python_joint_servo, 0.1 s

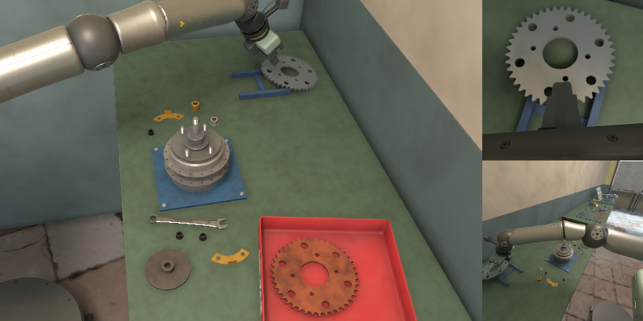R joints -11 77 44 32 -50 50 14, 828 311 79, 48 19 -86, 37 -93 0, 0. Torso joints 537. Camera 487 -669 777, 18 66 -73, 97 -22 4
arm.servo_j([-0.190, 1.343, 0.768, 0.550, -0.881, 0.866, 0.244])
arm.gripper.move(0.000)
torso.move(0.537)

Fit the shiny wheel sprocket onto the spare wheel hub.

arm.servo_j([-0.213, 1.386, 0.757, 0.491, -0.896, 0.772, 0.238])
